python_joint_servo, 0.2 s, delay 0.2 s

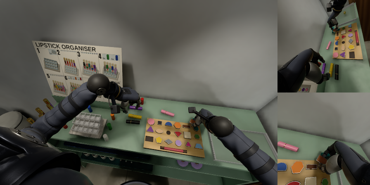R joints 36 35 -59 107 18 -71 74, 531 -98 48, 3 22 -97, 99 -13 0, 11, tips 15 28 125, 15 64 125, 7 44 66, -10 42 58, -22 41 53. L joints 8 43 -11 134 51 -84 3, 410 200 147, 0 0 -100, -78 63 0, 24, tips 15 -20 124, 15 -74 125, 6 -44 74, -10 -40 66, -22 -39 59. Torso joints 753. Base. Camera 121 32 642, 60 27 -75, 41 -91 0
right.servo_j([0.635, 0.603, -1.037, 1.875, 0.317, -1.247, 1.286])
right.gripper.move(0.011)
right.move_thumb(0.015, 0.028, 0.125)
right.move_index(0.015, 0.064, 0.125)
right.move_middle(0.007, 0.044, 0.066)
right.move_ring(-0.010, 0.042, 0.058)
right.move_little(-0.022, 0.041, 0.053)
left.servo_j([0.146, 0.754, -0.199, 2.339, 0.899, -1.461, 0.047])
left.gripper.move(0.024)
left.move_thumb(0.015, -0.020, 0.124)
left.move_index(0.015, -0.074, 0.125)
left.move_middle(0.006, -0.044, 0.074)
left.move_ring(-0.010, -0.040, 0.066)
left.move_little(-0.022, -0.039, 0.059)
torso.move(0.753)
base.move(0.000, 0.000, 0.000)

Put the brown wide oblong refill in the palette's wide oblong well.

right.servo_j([0.601, 0.530, -1.127, 1.997, 0.274, -1.282, 1.219])
right.gripper.move(0.000)
right.move_thumb(0.016, 0.036, 0.123)
right.move_index(0.016, 0.057, 0.124)
right.move_little(-0.021, 0.040, 0.054)
left.servo_j([0.145, 0.754, -0.199, 2.339, 0.898, -1.460, 0.047])
left.move_thumb(0.016, -0.020, 0.124)
left.move_index(0.015, -0.073, 0.125)
left.move_little(-0.021, -0.039, 0.059)
